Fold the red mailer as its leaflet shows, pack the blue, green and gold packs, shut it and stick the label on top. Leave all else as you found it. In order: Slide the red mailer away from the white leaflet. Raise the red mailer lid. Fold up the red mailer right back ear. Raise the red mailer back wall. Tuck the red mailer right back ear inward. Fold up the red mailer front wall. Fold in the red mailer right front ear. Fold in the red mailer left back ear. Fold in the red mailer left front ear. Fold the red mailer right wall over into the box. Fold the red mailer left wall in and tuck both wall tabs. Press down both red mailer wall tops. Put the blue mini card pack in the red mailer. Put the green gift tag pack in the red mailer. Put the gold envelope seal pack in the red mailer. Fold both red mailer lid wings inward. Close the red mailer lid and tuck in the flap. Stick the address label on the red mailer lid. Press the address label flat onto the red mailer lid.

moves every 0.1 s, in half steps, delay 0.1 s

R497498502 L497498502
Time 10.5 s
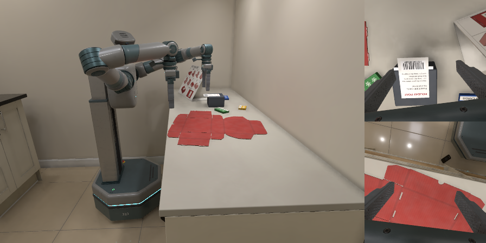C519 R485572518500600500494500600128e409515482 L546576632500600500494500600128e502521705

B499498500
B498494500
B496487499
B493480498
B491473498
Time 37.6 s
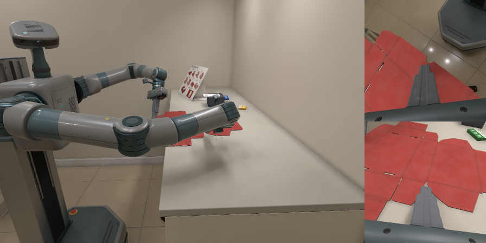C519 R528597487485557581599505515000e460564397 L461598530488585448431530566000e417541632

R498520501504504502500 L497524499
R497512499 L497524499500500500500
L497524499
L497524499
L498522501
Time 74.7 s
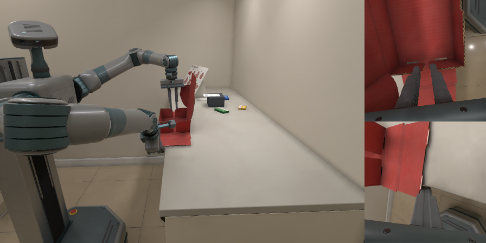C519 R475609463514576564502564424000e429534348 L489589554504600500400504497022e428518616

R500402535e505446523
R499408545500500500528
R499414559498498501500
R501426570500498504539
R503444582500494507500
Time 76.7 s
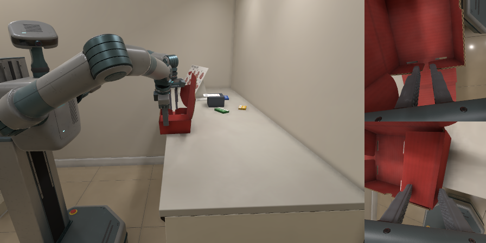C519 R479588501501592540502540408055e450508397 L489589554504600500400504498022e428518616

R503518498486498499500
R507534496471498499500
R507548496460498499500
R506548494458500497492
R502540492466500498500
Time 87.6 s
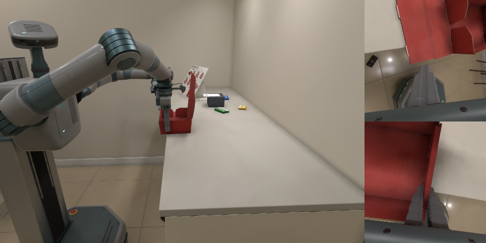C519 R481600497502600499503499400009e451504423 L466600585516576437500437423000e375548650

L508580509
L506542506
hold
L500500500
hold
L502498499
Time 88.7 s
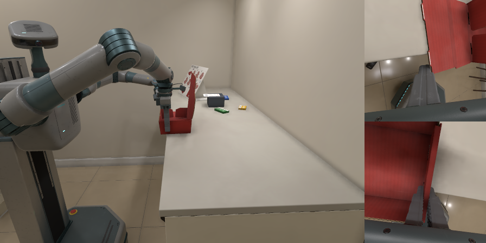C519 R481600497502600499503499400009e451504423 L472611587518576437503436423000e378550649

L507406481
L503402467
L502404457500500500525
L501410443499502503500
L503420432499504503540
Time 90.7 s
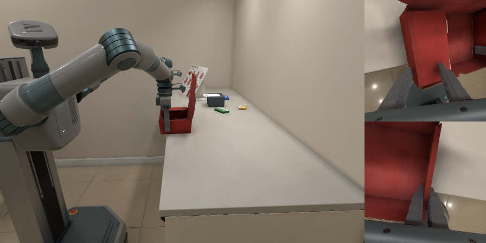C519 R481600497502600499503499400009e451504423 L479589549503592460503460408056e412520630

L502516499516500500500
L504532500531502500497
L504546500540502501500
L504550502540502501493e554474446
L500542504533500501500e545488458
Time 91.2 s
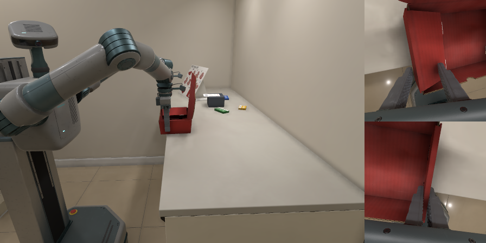C519 R481600497502600500503499400009e451504423 L479594549502597475502475403048e416516625

L500532507523500500491e532494471
L499522505516500500500e524500481
L500518507514500501495e520502483
L500516507516500500500e520502483
L501512509516500500492
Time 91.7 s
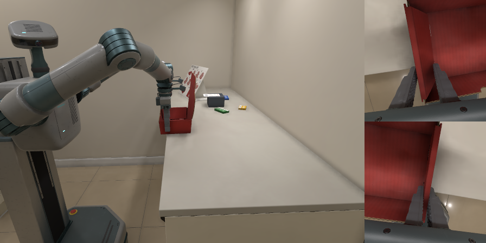C519 R481600497502600499503499400009e451504423 L480600551502600491502491400034e423514619

L499506510513500499500
L499502510512500500500
hold
hold
L499502505503500501482
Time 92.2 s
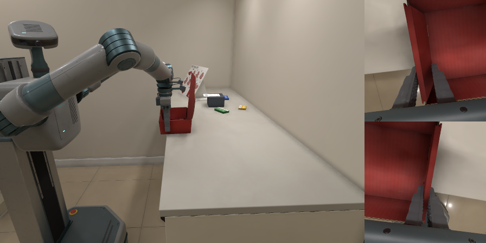C519 R481600497502600500503500400009e451504423 L480601552502600499502499400027e425513616

hold
hold
hold
L499502498501500502494
L499502498500500500494
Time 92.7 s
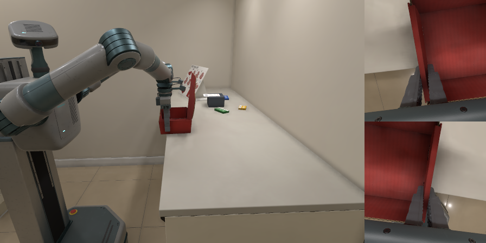C519 R481600497502600499503499400009e451504423 L480601553502600500502500400009e425513616

L500502496500500500500
hold
hold
R512514500 L516504495
R528510499 L532506495
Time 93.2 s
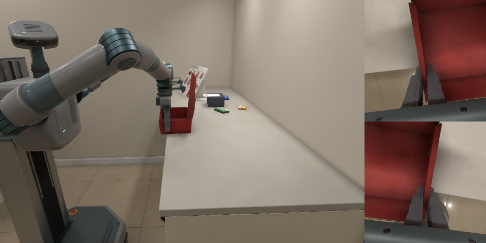C519 R481600497502600499503499400009e451504423 L480601553502600501502500400009e425512616

R552508501502500499500 L558506495500502500500
R564510501502502499500 L571506497
R562510502 L569508498500504500500
R553514503 L557512498
R534520502 L537518499
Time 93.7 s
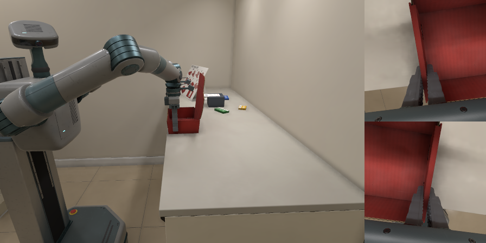C519 R492600497501600499501499400009e453508425 L491601553501600501501501400009e431514611

R517530501 L520526497e516512488
R508538502 L510536496e510512494
R505544501 L507542496
R505546501 L507544496
L505540497
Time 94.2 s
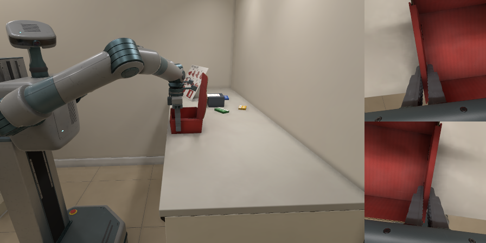C519 R494600497502600500501500400009e454511426 L494601553503600501501501400010e433515609

R505540504 L503534498
R507532503 L504524500
R508522505501500502500e501504506 L504514500
R508512505 L504502502
R508508505 L503500501
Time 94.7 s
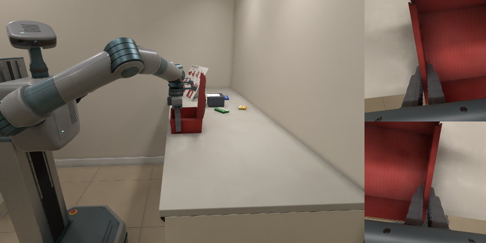C519 R494601497502600499501499400009e454510426 L494602553503600501501501400009e433515609

R505506504501502502517 L500498500499500503517
R498492501 L496484498
R498472501 L495464496
R496426500 L495424496
R495398499 L495398496
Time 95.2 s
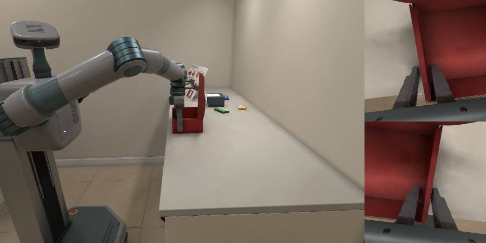C519 R496599498502600500500500400026e454509427 L496599554502600500501500400026e432514609

R499406498 L501404497
R506436499500498500496 L508436498500500500496e500476484
R509478499 L508478498e506490487
R506504499500500500488 L506504499500500500488
R501520497 L500520500
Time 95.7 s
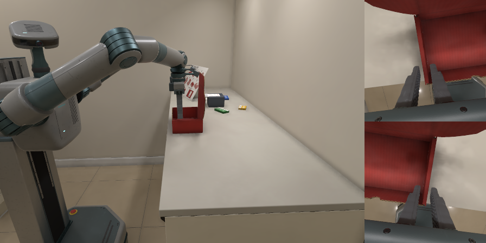C519 R497584498502600500501500400010e450503427 L496584554502600500501500400010e430507608

R496526498500500500491 L497526499500500500491
R496530498 L496530498
R497530499 L498532497
R497536499500500500500 L497538499
R497538499 L497540499
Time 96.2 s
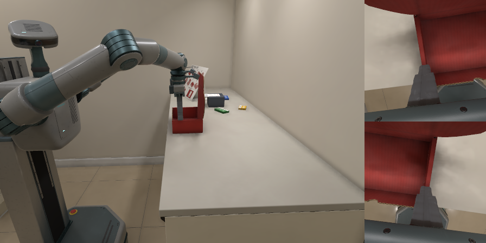C519 R497587498502600500500500400000e452504427 L497587554503600500501500400000e431509608

R499538498
R498538497
hold
hold
hold
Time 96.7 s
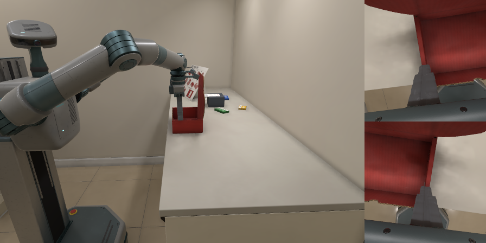C519 R497587498503600501500501400000e452505427 L497587554503600500501500400000e431509608

R498516497 L498522501
R493492497 L496504500
R476460498 L488484500
R452428499 L478462499
R426404498 L460438496e471468511
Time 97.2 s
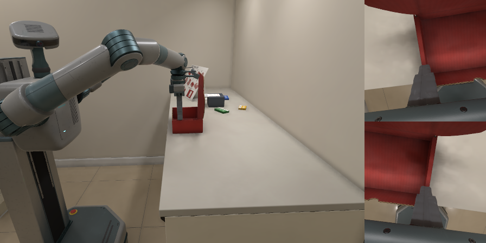C519 R496585498501600500500500400000e451504427 L496587554501600500501500400000e431509608

R406402496e456428478 L447424497
R400410498e452430480 L457446496
R406420499 L477474497
R436446499
hold
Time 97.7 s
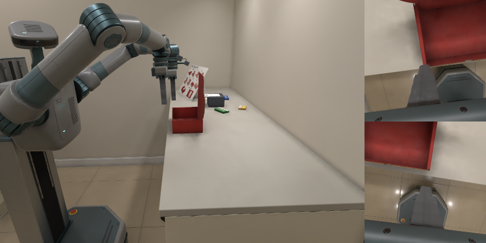C519 R477565498503600500501500400000e441488422 L489576554502600500501500400000e424503610

R489494497
hold
hold
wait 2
R498500497
R497500495 L496498498
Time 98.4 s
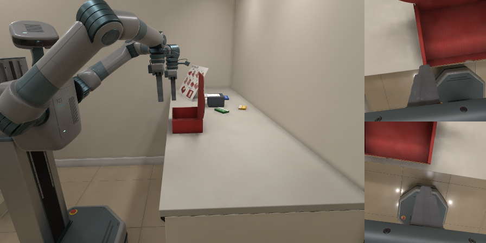C519 R474563498502600500500500400000e439486421 L489576554502600500501500400000e425503610

hold
R497500495
hold
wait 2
B500502499
B501508497
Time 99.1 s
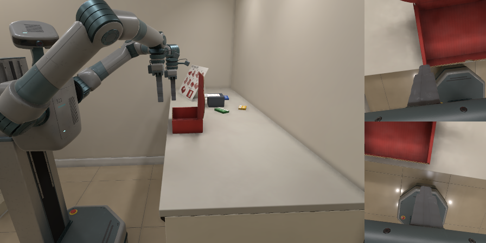C519 R474563498502600500501500400000e439486420 L489576554502600500501500400000e424503610

B502517494
B504527491
B505536488
B506545485
B507552483
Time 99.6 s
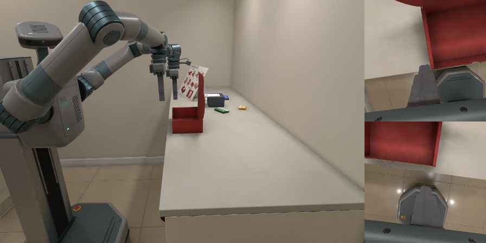C519 R476563504502600500498500400000e439486428 L492576559502600500498500400000e429503618

B508559480
B509564479
B510568477
B511570477
B511571476
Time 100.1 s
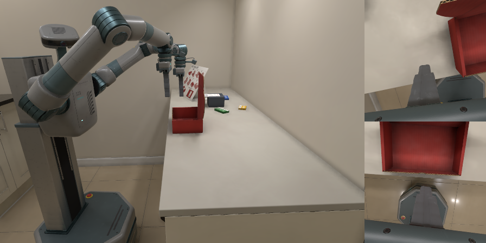C519 R481563523502600500492500400000e440486452 L501576577502600500492500400000e444503642

B511570476
B510569476
B510566477
B509562479
B508556481
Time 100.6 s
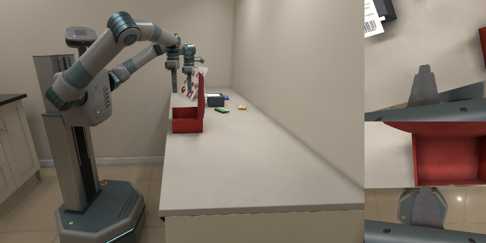C519 R492563549502600499482500402000e443486479 L516576601502600500482500402000e463503669

B507550484
B506542486
B504534489
B503524491
B502514495
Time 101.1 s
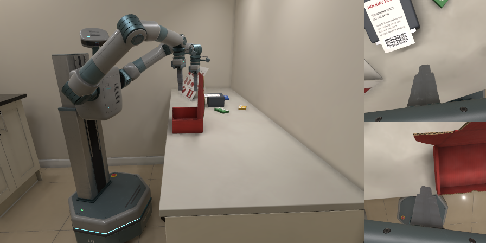C519 R500564565502600499477500403000e447486498 L527576616501600500477500403000e478503686

hold
hold
hold
hold
hold
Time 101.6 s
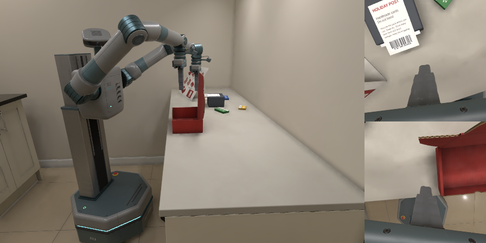C519 R500563566502600499476500403000e447486500 L528576617502600500476500403000e480503688

hold
hold
hold
R492458484 L521498520506482491510
R491418470 L547498542511462484517
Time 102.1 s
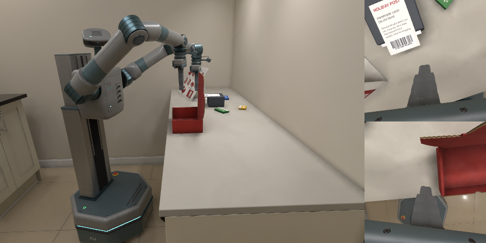C519 R501563567502600499476500403000e447486501 L529576617502600500476500403000e480503688

R487384459 L567496560516448476500
R485378456 L570494565518444475508e507506493
R485378456 L573496566518444475500e512508488
R487378456 L573498566518444475509e519518486
R487380456 L574496567518444475500
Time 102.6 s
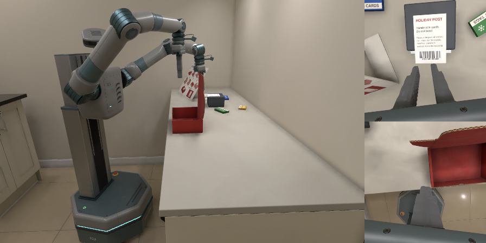C519 R498542559502600500476500403000e440479497 L541576629514598513511511401025e480503688

R485380456 L572494568518444475509e522514475
R482386452 L572494568518444475500e523512469
R485400453 L571494569519444474508e529520466
R488434465 L573494570519444474500
R493468481 L573494570519446474509
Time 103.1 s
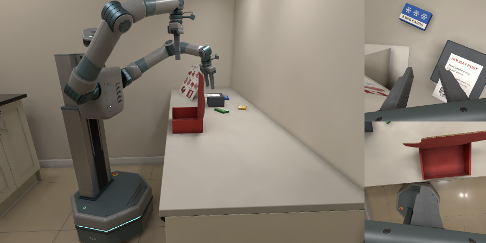C519 R496519551502600500476500403000e433473496 L556575642521593530549517414051e484505683

L573494570518446475500
L573496570518446475508e539540445
L571498569518444475500e544550438
L568502566519444474509
L567504560519444474500
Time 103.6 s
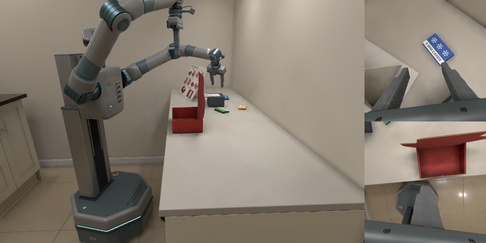C519 R495513548502600499476500403000e432472496 L574575659519583552584514448068e492511673

L564510555519446474505
L558526549517454478500
L552542543513464483500
L535538530509478488500e533588428
L518522517
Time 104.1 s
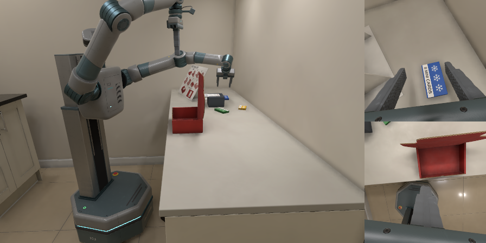C519 R496513547502600499476500403000e432472497 L588579672508574567599503485082e501526653

hold
L494498501502500499500
hold
L496498498
hold
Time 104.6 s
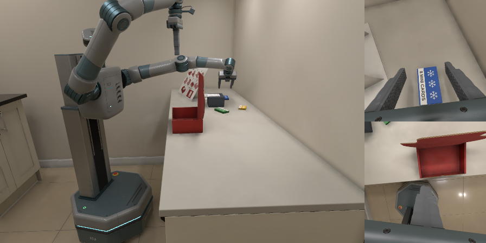C519 R495513548502600499476500403000e431472496 L590582674507572569599500490082e503532650

hold
L496536498
L497572495500502500497
L497590495
L500578496500502500497
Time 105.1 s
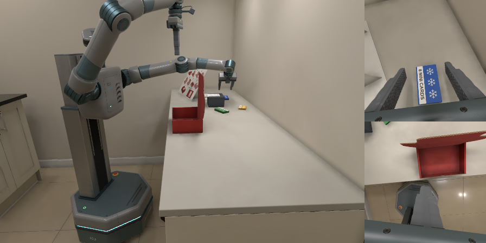C519 R495513548502600499476500403000e432472496 L591588674507572569599500490079e504535649

L498560497
L496544498499500498497
L495526499
L495510499499500498497
hold
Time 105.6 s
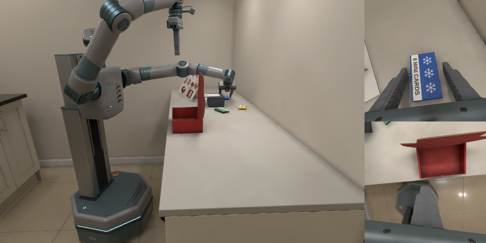C519 R495513548502600499476500403000e432472496 L591601673507572569599500489073e505541650

L496498498500500500497
hold
L496496498500500500497
hold
L496496500500500500497
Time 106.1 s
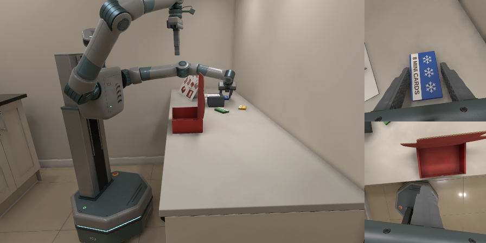C519 R496513548502600499476500403000e432472496 L591602673507572569599500489064e505542650

hold
L496498500500500500497
hold
L496496498500500500497
hold
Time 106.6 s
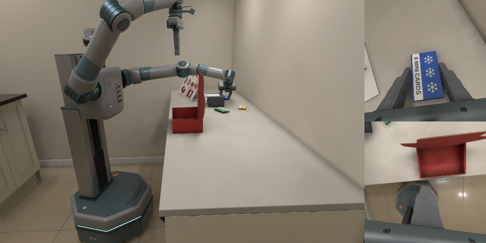C519 R495513548502600499476500403000e432472496 L591602673507572569599500489058e505542650

L495496499500500500497
L495496499500500500497
L496496500500500500497
L496496500500500500497
L495498499500500500497
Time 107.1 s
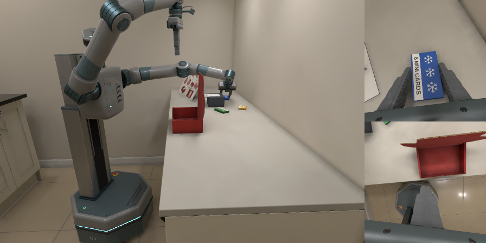C519 R495513548502600499476500403000e432472496 L591602673507572569599501489057e505542650

hold
hold
L496496498500500500497
hold
L495480499
L492448495
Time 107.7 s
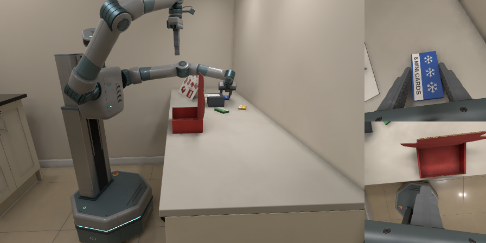C519 R496513548502600499476500403000e432472496 L591602673507572569599501489057e505542650

L480416486502502499500
L463396466502506499500
L445400452500512500500
L433414440500520500500
L424430434498526501500
